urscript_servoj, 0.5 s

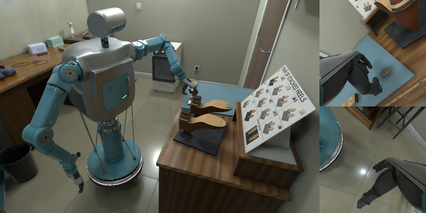R joints 31 51 -117 78 -15 -32 113, 108 -384 426, -49 -14 -86, 86 4 -50, 96, tips 15 -12 123, 21 106 124, 4 106 125. L joints 87 97 -104 130 30 -52 80, 412 440 804, 3 1 -100, -93 -36 -3, 20, tips 17 -22 106, 17 -71 107, 7 -43 74. Torso joints 219. Base. Camera 959 -607 1476, -52 66 -55, 78 62 1
servoj([0.5390, 0.8877, -2.0353, 1.3550, -0.2550, -0.5577, 1.9732]) # right
rq_move(0) # right
set_thumb([0.015, -0.012, 0.123]) # right
set_index([0.021, 0.106, 0.124]) # right
set_middle([0.004, 0.106, 0.125]) # right
servoj([1.5185, 1.6913, -1.8128, 2.2700, 0.5240, -0.9158, 1.3916]) # left
rq_move(202) # left
set_thumb([0.017, -0.022, 0.106]) # left
set_index([0.017, -0.071, 0.107]) # left
set_middle([0.007, -0.043, 0.074]) # left
set_torso([0.219])
set_base([0.000, 0.000, 0.0000])

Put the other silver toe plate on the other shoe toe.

servoj([0.5380, 0.8878, -2.0346, 1.3550, -0.2564, -0.5581, 1.9743]) # right
servoj([1.4740, 1.5851, -1.8551, 2.1998, 0.4229, -0.9100, 1.5146]) # left
rq_move(201) # left
